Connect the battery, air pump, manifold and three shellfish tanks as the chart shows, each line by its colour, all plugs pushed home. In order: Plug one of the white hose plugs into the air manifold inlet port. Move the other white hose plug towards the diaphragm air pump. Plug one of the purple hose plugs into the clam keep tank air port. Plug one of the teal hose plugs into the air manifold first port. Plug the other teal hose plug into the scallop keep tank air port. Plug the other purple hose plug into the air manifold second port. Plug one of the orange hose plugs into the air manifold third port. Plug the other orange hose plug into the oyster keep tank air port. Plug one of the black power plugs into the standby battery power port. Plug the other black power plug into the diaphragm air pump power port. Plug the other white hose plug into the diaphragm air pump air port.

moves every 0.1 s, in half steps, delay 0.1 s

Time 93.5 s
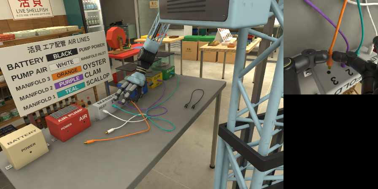C524 R473620491461585464448447432004t500484657i530595677m500512659r470595676e559460507

R491500507490496501500
R492500505488496501500
R493500508488496501500
R493500508492498503500
R494502506498502504500
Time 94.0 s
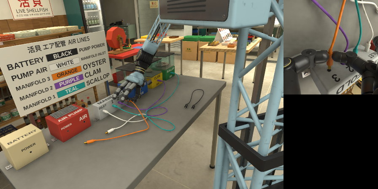C524 R471620493462580454451441436004t500484657i530595677m500512659r470595676e560466507

R494502504502504504500
R492502503506506506500
R492500503507508509500
R496498506507510511500
R495496508507508509500
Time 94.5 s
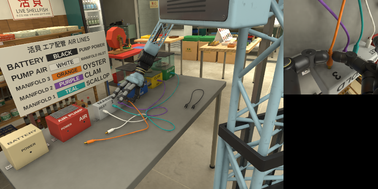C524 R469620494455579459452440437005t500484657i530595677m500512659r470595676e564469508

R495492510506506506500
R495492512504504504500t500519487m500471479
hold
R500500500500500500500
hold
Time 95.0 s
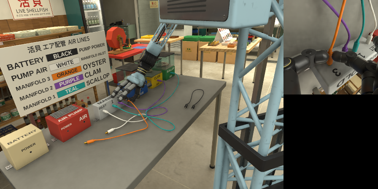C524 R468620494451579463452440437005t500484657i530595677m500512660r470595676e569470508

hold
hold
hold
hold
R504498504502502502500
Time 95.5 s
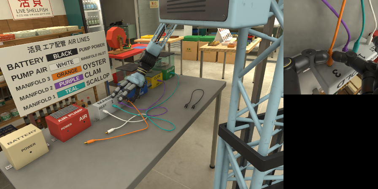C524 R468620494451579462451440437005t500484657i530595677m500512660r470595676e569470508

R503494508504504504500
R499494510504504504500
R497496512
R493496512
R489496513
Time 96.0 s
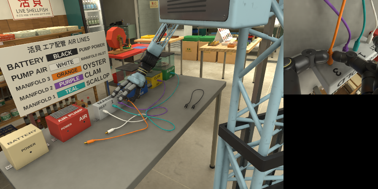C524 R468620495449578464452440437005t500484657i530595677m500512660r470595676e571471508

R487496517
R487496519
R487494517t500518487m500470476
hold
R493496514502502502500
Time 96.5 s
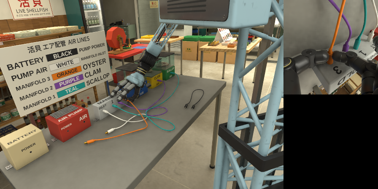C524 R467620496449578464452440437005t500484657i530595677m500512660r470595676e570471508

hold
R493496512t500514491m500476483
R498498506t500505497m500491495
R500500500t500499500m500499500
R500500500m500501500
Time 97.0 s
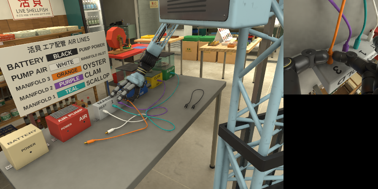C524 R467620496448578465452440437006t500484657i530595677m500513660r470595676e571472508

R500500500t500499500
Rt500499500
Rt500497500i500502499m500502500r500502499
Rt500493500i500511494m500507499r500511495
Rt500493500i500517491m500508499r500516491
Rt500497500i500517490m500505499r500521488
Ri500516489m500501500r500518488
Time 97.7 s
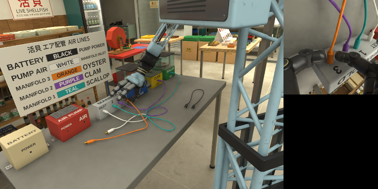C524 R467620496448578465452440437018t500478657i530604672m500520660r470604672e571472508

R508494499i500512491r500513491
R526482498t500501501i500510492r500506494
R549466491i500506495m500499500r500504496
R568452479500498498500i500503497r500503497
R557446456502492496500
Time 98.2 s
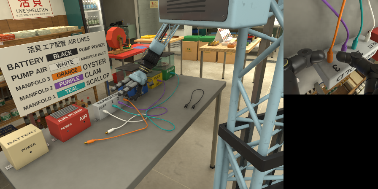C524 R472616495448578465452440437020t500477658i530623659m500521660r470622659e577467508

R515448427506482494500i500502498
R468458408511472491500i500504497
R441472400513466487500e362430488
R433482403515462487500i500502498e353446480
R436490409515464489500e356458472
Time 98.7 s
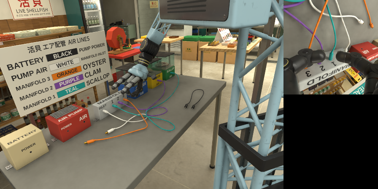C524 R472604474462585463463449422019t500478658i530625657m500520660r470624657e558446506

R440494414517464489500e354462462
R442500416517466491500e359466454
R444504416517466493500e363468446
R445504420517466493500e364472436
R445506420518468495500e369478429
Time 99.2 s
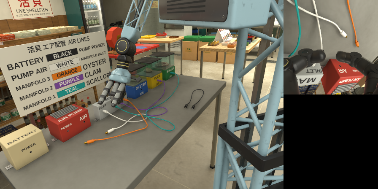C524 R458604454478592467485463408019t500478658i530625657m500520660r470624657e528439497

R446510418518468495500e375484423
R446514416518468497500e381492419
R446518416518470497500e388502416
R446524416516472499500e401516421
R446528418516474501500e415526428
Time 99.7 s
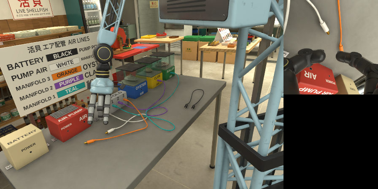C524 R444607432489597478512479403019t500478658i530625657m500520660r470624657e497436477

R455526431514478501500e421518424
R468522446510484501500e429506423
R478512466506490502500e454500445
R491504487e480494473
R500498502500500500500e495496492
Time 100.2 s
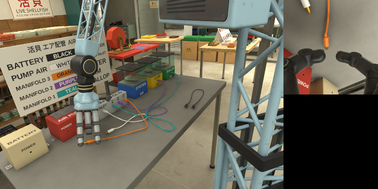C524 R433613415492599486530489405019t500478658i530625657m500520660r470624657e478440459

hold
R500500498
hold
hold
R502512504500496500500
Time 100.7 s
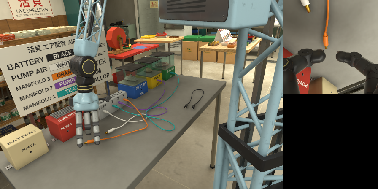C524 R433613416492599486530489405019t500478658i530625657m500520660r470624657e478440458

R504526506500494500500
R505540510500492500500
R505546510500490502500
R505550508500492502500
R502548506500494500500
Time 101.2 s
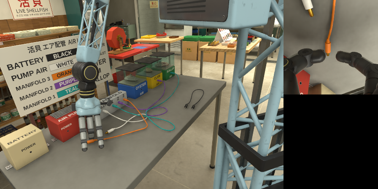C524 R434621418493599485536489407019t500478658i530625657m500520660r470624657e478448461

R502538502
R502526502
R500512500
hold
Rt500502501m500497500
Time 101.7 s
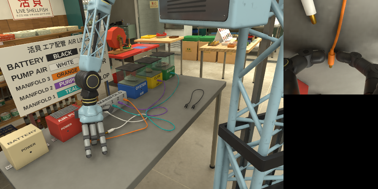C524 R434629419493599486538489408018t500479657i530625657m500520660r470624657e477455461

Rt500503501m500495500
R502506496t500503502
Rm500495501
Rt500502502m500495500
Rt500500501i500499501m500495497r500500501
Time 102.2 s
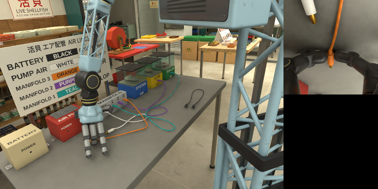C524 R434629419493599486538489408010t500483656i530625657m500516660r470624657e476455460

Rt500508496i500494505m500483489r500494505
Rt500515491i500493506m500473480r500493506
Rt500517490i500493506m500472479r500490508
Rt500518490i500492506m500471480r500494505
Ri500492506r500496503
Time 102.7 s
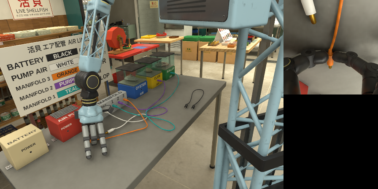C524 R434630418493599486538489408006t500484655i530619662m500513658r470614666e477455460

Rt500518490i500492506r500498501
Ri500492505m500470479r500498501
R504490500i500492505r500498501
R508466505500502500500r500495503e509470509
R523438514500508500500t500518489i500494504r500494503
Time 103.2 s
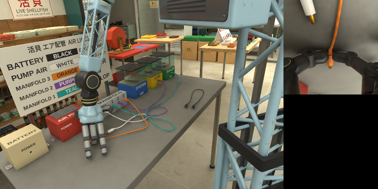C524 R434628419493599485538489408005t500484656i530606671m500512659r470608670e477452461

R547418521500514500500t500515491i500494503m500474482r500494504
R564416527500518500500t500512493i500494503m500479486r500493504e513390485
R568426531500520498500i500498501m500478486e523406494
R570440537500520498500t500515490i500498501m500474482r500499500
R571454547500520498500t500517489m500472480r500501499e568458559
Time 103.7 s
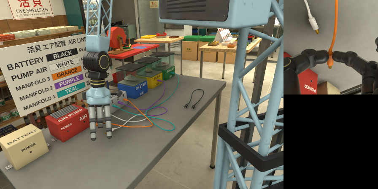C524 R447608425491599487524490404005t500484656i530599675m500512659r470599675e484428462

R574466555500522498500t500518488i500499500m500470478r500500499e579474570
R574472563502522498500t500520488i500499500m500469478r500498501
R577478572502524498500i500499500r500497501
R582482584502524498500t500517490i500496502m500472481r500494502
R584488590504524498500t500514492i500492503m500476485r500492503
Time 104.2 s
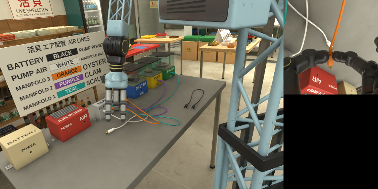C524 R465600440489599491506491401005t500485657i530597676m500513660r470598675e504423478

R584492592504526498500t500511494i500492503m500481489r500491504
R582494594504526498500t500509495i500496501m500484491r500495502
R581496596504526498500i500500499r500499500
R579502598504526498500i500503499r500503499
R575506600504526498500i500504499m500484491r500505498
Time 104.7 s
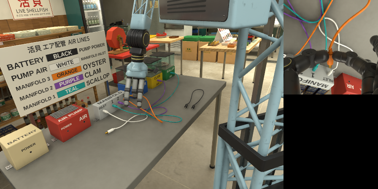C524 R487597466489599497482495402005t500484657i530589678m500513660r470589679e531421492

R571510601506526496500
R567514605506528496500e543500513
R555524608506528496500
R540536611508528495500t500511493i500501499m500482489r500501499
R518552610511528493500t500513492m500479487
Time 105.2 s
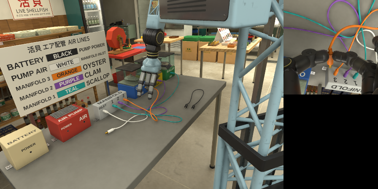C524 R505601494491600504458499409005t500484657i530593677m500513660r470593677e545420497

R499560604511526493500t500515490m500476484
R477560593508520495500t500517489m500473482r500501500e442562500
R462556582506514496500t500519487m500470478e477568510
R460544561t500520486m500469477e511564519
R465530542m500468477
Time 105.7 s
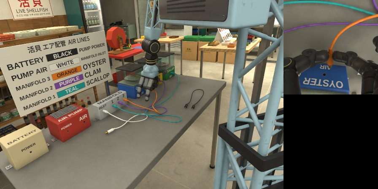C524 R504616520497599511440508420005t500485657i530594676m500513660r470595676e536435499

R476512522502500500500
Rt500519487m500469478r500499500
Rt500517488i500499501m500472481
R500500500t500514491i500495502m500477486r500495502
Rt500511493i500494502m500482490r500495502
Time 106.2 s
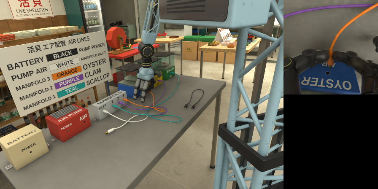C524 R499620525498599512440509421005t500485657i530594676m500513660r470593676e538442501

R496500504500502500500t500510494i500498501m500484491r500498501
R496498506i500502500r500501500
R495496508500502500500i500503499r500503499
R495496508500502500500
R493496508500504498500
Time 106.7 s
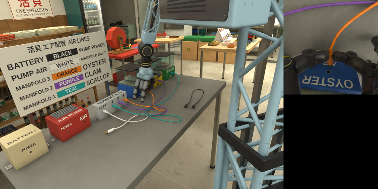C524 R498619527498599512439509422005t500484657i530592677m500513661r470592677e539442501

R493498508i500502499r500502499
R493500508500502500500
R495502508502500502500
R496502506506500506500
R494502502507498509500
